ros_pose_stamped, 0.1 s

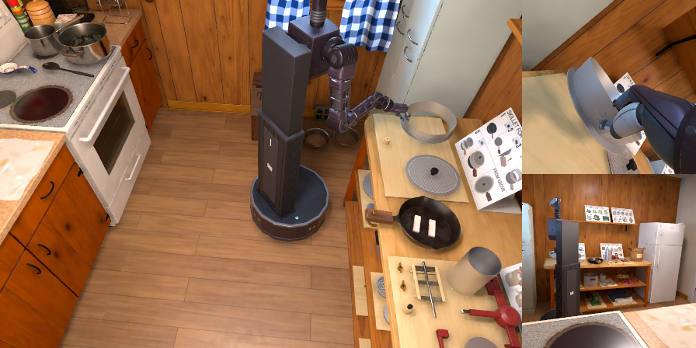R 452 -313 124, 29 -44 -85, 73 -46 50, 0, tips 13 32 104, 17 42 105, 3 41 105, -10 41 102, -23 46 92. Base. Camera -918 -1077 1352, 35 54 -77, 84 -54 0
pose: {position: {x: 0.4520, y: -0.3126, z: 0.1235}, orientation: {x: 0.855, y: 0.439, z: 0.031, w: 0.275}}
gripper: {position: 0.0000}
thumb: {thumb_x: 0.0133, thumb_y: 0.0319, thumb_z: 0.1040}
index: {index_x: 0.0174, index_y: 0.0417, index_z: 0.1049}
middle: {middle_x: 0.0027, middle_y: 0.0405, middle_z: 0.1049}
ring: {ring_x: -0.0101, ring_y: 0.0414, ring_z: 0.1023}
little: {little_x: -0.0231, little_y: 0.0459, little_z: 0.0924}
base: {forward: 0.0000, left: 0.0000, turn_left: 0.000}

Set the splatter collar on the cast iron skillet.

pose: {position: {x: 0.4263, y: -0.3433, z: 0.1326}, orientation: {x: 0.871, y: 0.405, z: 0.022, w: 0.278}}
thumb: {thumb_x: 0.0173, thumb_y: 0.0659, thumb_z: 0.0850}
index: {index_x: 0.0156, index_y: 0.0244, index_z: 0.0964}
middle: {middle_x: 0.0045, middle_y: 0.0316, middle_z: 0.1000}
ring: {ring_x: -0.0097, ring_y: 0.0359, ring_z: 0.0997}
little: {little_x: -0.0231, little_y: 0.0427, little_z: 0.0913}
